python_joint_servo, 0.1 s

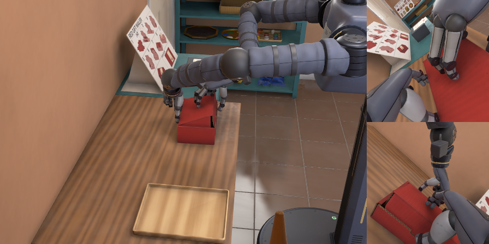R joints 77 25 -107 117 18 -78 99, 494 -11 902, 21 4 -98, 96 15 21, 67, tips 15 6 125, 24 88 125, 7 88 125, -9 40 64, -21 39 58. L joints 87 11 -122 55 -33 40 111, 613 -2 863, 0 0 -100, -12 99 0, 72, tips 17 -3 124, 24 -89 125, 6 -90 125, -10 -40 66, -21 -39 59. Torso joints 729. Base. Camera 361 1552 1763, 13 -85 -51, -99 -15 0
right.servo_j([1.348, 0.435, -1.875, 2.034, 0.316, -1.368, 1.735])
right.gripper.move(0.067)
right.move_thumb(0.015, 0.006, 0.125)
right.move_index(0.024, 0.088, 0.125)
right.move_middle(0.007, 0.088, 0.125)
right.move_ring(-0.009, 0.040, 0.064)
right.move_little(-0.021, 0.039, 0.058)
left.servo_j([1.516, 0.186, -2.137, 0.965, -0.569, 0.690, 1.943])
left.gripper.move(0.072)
left.move_thumb(0.017, -0.003, 0.124)
left.move_index(0.024, -0.089, 0.125)
left.move_middle(0.006, -0.090, 0.125)
left.move_ring(-0.010, -0.040, 0.066)
left.move_little(-0.021, -0.039, 0.059)
torso.move(0.729)
base.move(0.000, 0.000, 0.000)

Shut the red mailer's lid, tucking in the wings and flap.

right.servo_j([1.344, 0.434, -1.873, 2.033, 0.349, -1.368, 1.721])
right.gripper.move(0.084)
right.move_thumb(0.015, 0.000, 0.124)
right.move_index(0.023, 0.102, 0.123)
right.move_middle(0.007, 0.097, 0.124)
right.move_ring(-0.009, 0.040, 0.065)
right.move_little(-0.021, 0.040, 0.059)
left.servo_j([1.518, 0.186, -2.139, 0.968, -0.570, 0.689, 1.945])
left.gripper.move(0.071)
left.move_thumb(0.017, -0.003, 0.125)
left.move_ring(-0.010, -0.041, 0.065)
